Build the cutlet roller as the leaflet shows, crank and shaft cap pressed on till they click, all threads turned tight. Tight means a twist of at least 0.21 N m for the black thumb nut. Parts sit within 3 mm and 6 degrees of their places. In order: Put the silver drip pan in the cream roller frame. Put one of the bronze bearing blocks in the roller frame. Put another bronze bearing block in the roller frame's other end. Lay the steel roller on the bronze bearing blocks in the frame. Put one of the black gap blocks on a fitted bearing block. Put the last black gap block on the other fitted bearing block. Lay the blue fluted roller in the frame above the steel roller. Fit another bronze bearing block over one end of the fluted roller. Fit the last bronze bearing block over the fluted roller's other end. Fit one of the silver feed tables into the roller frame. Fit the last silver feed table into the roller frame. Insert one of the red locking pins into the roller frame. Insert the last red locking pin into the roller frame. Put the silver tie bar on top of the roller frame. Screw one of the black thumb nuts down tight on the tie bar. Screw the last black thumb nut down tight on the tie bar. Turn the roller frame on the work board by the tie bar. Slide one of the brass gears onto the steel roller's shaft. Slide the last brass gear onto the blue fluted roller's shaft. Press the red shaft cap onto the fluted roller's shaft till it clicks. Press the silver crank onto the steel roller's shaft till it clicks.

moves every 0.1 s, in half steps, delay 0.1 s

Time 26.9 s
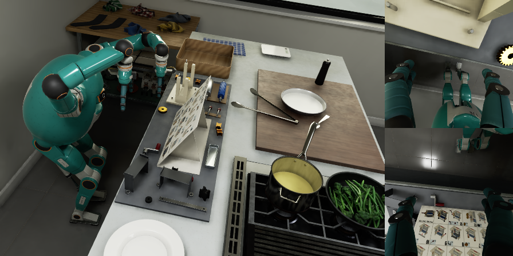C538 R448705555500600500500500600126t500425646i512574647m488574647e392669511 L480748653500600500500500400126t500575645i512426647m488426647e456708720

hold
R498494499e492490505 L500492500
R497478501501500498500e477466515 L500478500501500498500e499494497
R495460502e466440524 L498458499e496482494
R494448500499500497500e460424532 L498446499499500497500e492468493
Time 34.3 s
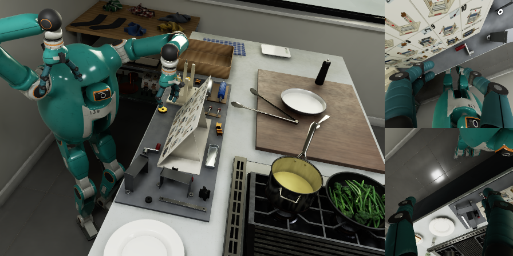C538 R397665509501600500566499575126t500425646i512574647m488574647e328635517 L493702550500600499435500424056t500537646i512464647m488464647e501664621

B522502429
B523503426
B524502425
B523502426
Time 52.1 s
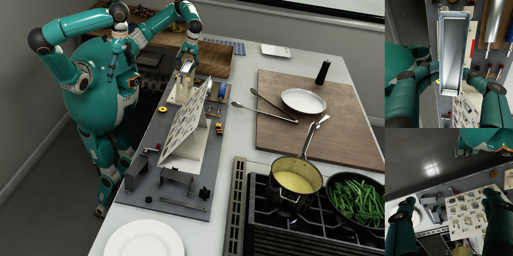C538 R447665543501600501543499590126t500425646i512574647m488574647e378635531 L513712653489599503597512477039t500532645i512476646m488477646e500655723

L500506500e496492499
Le496494499
hold
hold
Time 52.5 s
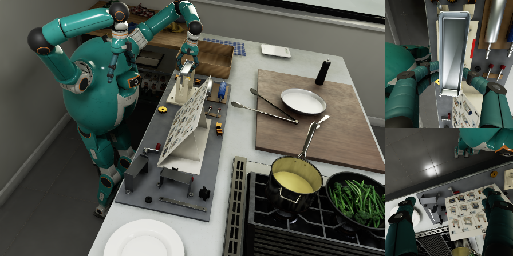C538 R447665543501600501543499590126t500425646i512574647m488574647e378635531 L513713653489599503597512477039t500532645i512476646m488477646e500655723

hold
hold
hold
L500502500501500498500
L500506500
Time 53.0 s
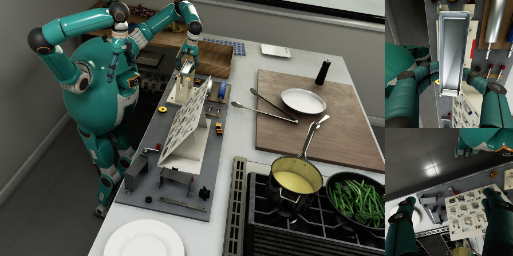C538 R447665543501600501543499590126t500425646i512574647m488574647e378635532 L513713653489599503597512477039t500532645i512476646m488477646e500655723

L500510500
L500516500501498498500
L500526500
L498538499500500496500
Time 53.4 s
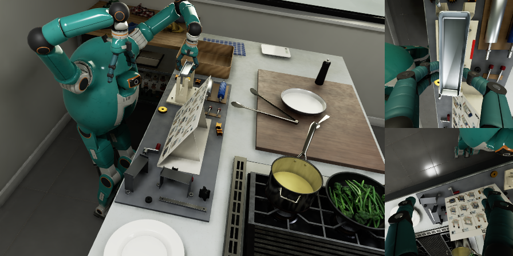C538 R447665543501600501543499590126t500425646i512574647m488574647e378635532 L513715653490599504597511478039t500532645i512476646m488477646e500656723

L498552499500502494500
L498562499498500493500
L498566499496500492500
L497566501496500492500
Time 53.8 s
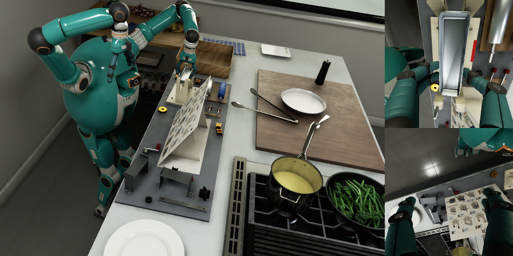C538 R447665543501600501543499590126t500425646i512574647m488574647e378635532 L513726653494600504597507478039t500532645i512476646m488477646e502658723

L497568501498500493500e510512497
L498568499498500493500
L498564499499500491500
L498558499498500493500
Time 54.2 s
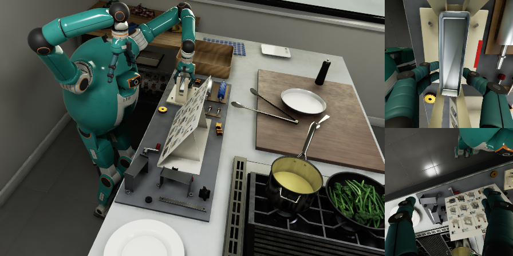C538 R447665543501600501543499590126t500425646i512574647m488574647e378635531 L513741653499600502597501478039t500532645i512476646m488477646e505662722

L497546501498500495500
L497534501
L498520499
L497512501
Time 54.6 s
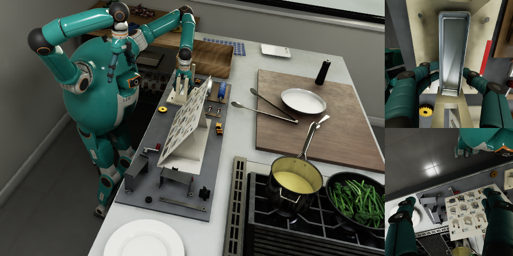C538 R447665543501600501543499590126t500425646i512574647m488574647e378635531 L513751653503600501597497478039t500532645i512476646m488477646e507665721

L495504502
L493502502
L493502502502500505500
L493502502502500511500
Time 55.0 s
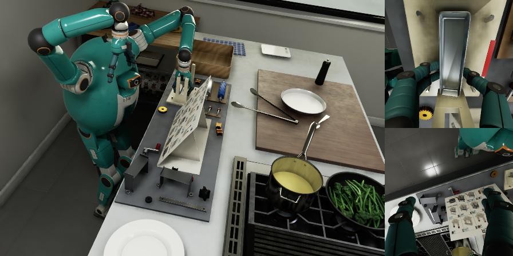C538 R447665543501600501543499590126t500425646i512574647m488574647e378635531 L512753653504600501597497478039t500533645i512477646m488477646e507666721

L496502500503500516500
L497502501505500517500
L497502501505502515500m500508498
L497502501503502510500
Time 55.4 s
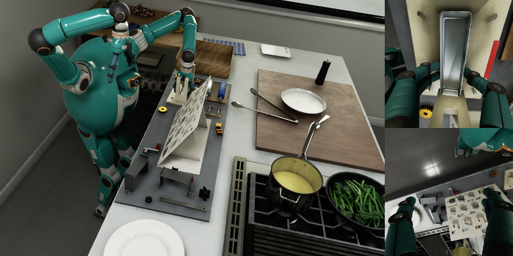C538 R448665543501600501543499590126t500425646i512574647m488574647e378635531 L513753653495600502597506478039t500534645i512478646m488478646e509667720

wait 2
Lt500487497i500507498m500506498
Lt500496499i500502499m500502499
Lt500501500i500499500m500499500
Lt500502500i500498500m500498500
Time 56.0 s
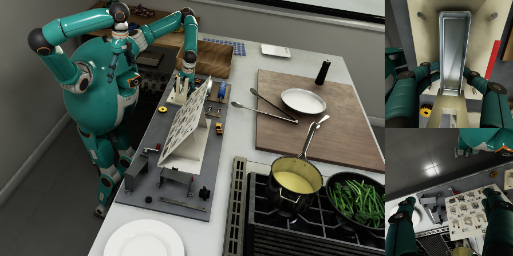C538 R447665543501600501543499590126t500425646i512574647m488574647e378635531 L513753653492600503597509478040t500534645i512477646m488477646e509667719

L496504500501500503500t500503500i500497500m500496500
Lt500504500i500495500m500495500
L497502501t500504500i500491500m500491500
Lt500504501
